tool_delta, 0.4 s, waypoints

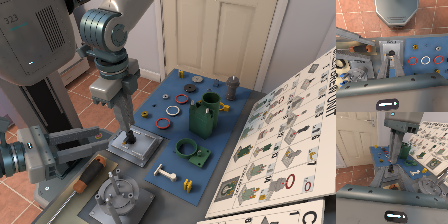R -195 452 377, 76 34 55, 58 0 -81, 46. L -128 454 425, 0 100 0, 40 0 91, 15. Camera 538, -3 70 72, 100 4 0

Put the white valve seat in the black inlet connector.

R500500500 L501500507500500500493
